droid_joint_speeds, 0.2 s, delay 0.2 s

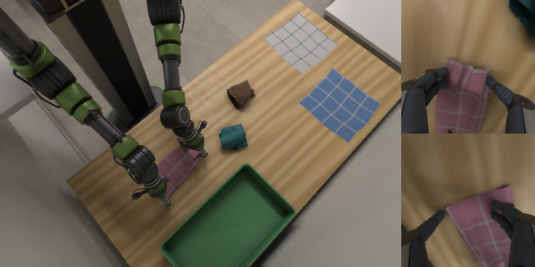R joints -5 -1 75 -19 -36 -152, 502 -202 798, 2 -1 -100, -98 19 -2, 84, tips 0 -51 145, 12 50 147, -12 50 147. L joints -37 5 68 143 49 65, 461 -2 797, -1 -1 -100, 99 16 -1, 68, tips 0 40 146, 12 -44 147, -12 -45 147. Torso joints 784. Base. Camera 675 -167 1750, -24 23 -94, 68 74 1

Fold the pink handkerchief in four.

[0.00, -0.01, 0.01, 0.00, 0.00, 0.00, 0.33, 0.000, 0.000, 0.000, 0.000, -0.002, -0.006, 0.000, 0.000, 0.000, 0.00, 0.00, 0.02, 0.01, 0.01, -0.02, 0.58, 0.000, 0.000, 0.000, 0.000, 0.000, 0.000, 0.000, 0.000, 0.000, 0.000, 0.000, 0.000, 0.00]
